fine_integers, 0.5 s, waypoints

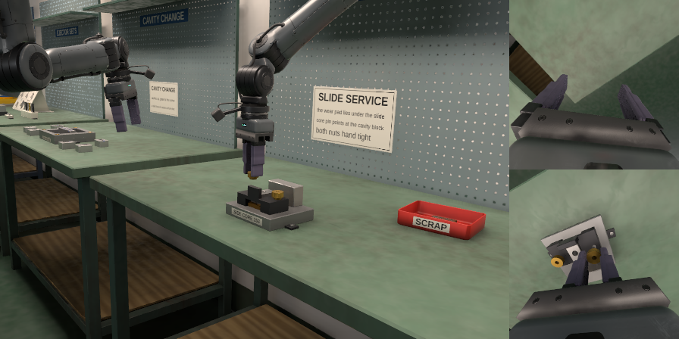R 234 -244 108, 0 0 -100, 76 65 0, 25. L 426 164 179, 11 -14 -98, -99 -6 -10, 94. Base. Camera -834 -458 336, 96 19 -20, 20 -98 2
23419,-24415,10756,-13046,-28558,70,2539,42583,16355,17935,22531,-21378,2674,9400,0,0,0

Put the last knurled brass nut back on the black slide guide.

23416,-24420,9458,-12923,-28634,56,0,42611,16371,17953,22534,-21380,2679,9400,-5,5,-1
